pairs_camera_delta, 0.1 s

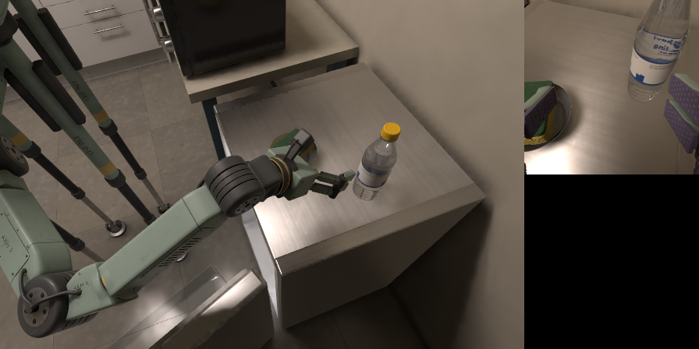R 128 -24 623, 69 -17 71, 63 62 -46, 104. Camera 1491, -6 -56 -83

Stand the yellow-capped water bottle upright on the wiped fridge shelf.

position x=+19 y=+24 z=-18 rotation rx=+1.7 ry=+3.5 rz=+0.5 grip=+16
